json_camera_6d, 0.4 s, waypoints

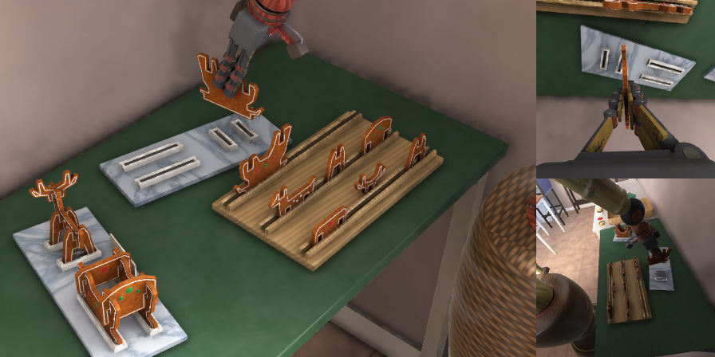R -69 -171 1545, -37 56 74, -56 50 -66, 7. Camera 997, 4 -78 -63
{"arm": {"position": [-0.069, -0.171, 1.545], "rotation": [0.738, 0.663, -0.129, -0.565, 0.501, -0.656], "gripper": 0.007}}

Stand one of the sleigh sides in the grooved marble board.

{"arm": {"position": [-0.123, -0.146, 1.547], "rotation": [0.889, 0.416, 0.192, -0.123, 0.621, -0.774], "gripper": 0.008}}
